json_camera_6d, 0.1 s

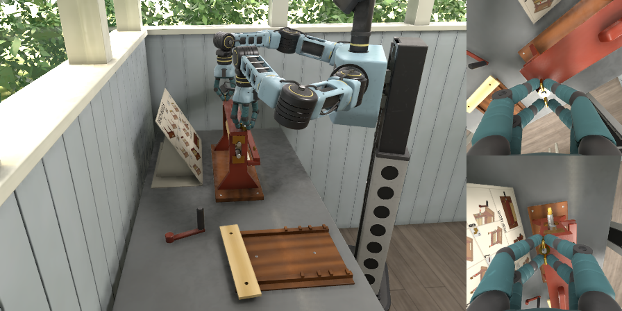R -34 -246 1519, 0 90 44, 100 1 -4, 1, tips 18 -10 131, 19 7 130, -19 10 131, -19 -6 131. L 39 -104 1225, 0 90 44, 51 -38 77, 3, tips 18 6 131, 19 -13 131, -19 -6 131, -19 14 131. Base. Camera 705, 0 -90 -44
{"right": {"position": [-0.034, -0.246, 1.519], "rotation": [0.040, -0.437, 0.899, 0.999, 0.013, -0.038], "gripper": 0.001, "thumb": [0.018, -0.010, 0.131], "index": [0.019, 0.007, 0.130], "middle": [-0.019, 0.010, 0.131], "ring": [-0.019, -0.006, 0.131]}, "left": {"position": [0.039, -0.104, 1.225], "rotation": [-0.860, -0.220, 0.461, 0.511, -0.377, 0.773], "gripper": 0.003, "thumb": [0.018, 0.006, 0.131], "index": [0.019, -0.013, 0.131], "middle": [-0.019, -0.006, 0.131], "ring": [-0.019, 0.014, 0.131]}, "base": [0.000, 0.000, 0.000]}

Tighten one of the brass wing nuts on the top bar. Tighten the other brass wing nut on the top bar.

{"right": {"position": [-0.035, -0.246, 1.520], "rotation": [0.571, -0.361, 0.738, 0.821, 0.245, -0.515], "gripper": 0.000, "thumb": [0.018, 0.018, 0.113], "index": [0.019, -0.029, 0.101], "middle": [-0.019, -0.032, 0.098], "ring": [-0.019, 0.031, 0.099]}, "left": {"position": [0.039, -0.105, 1.225], "rotation": [-0.407, -0.397, 0.823, 0.913, -0.181, 0.365], "gripper": 0.000, "thumb": [0.018, -0.010, 0.121], "index": [0.019, 0.015, 0.116], "middle": [-0.019, 0.016, 0.116], "ring": [-0.019, -0.014, 0.116]}, "base": [0.000, 0.000, 0.000]}
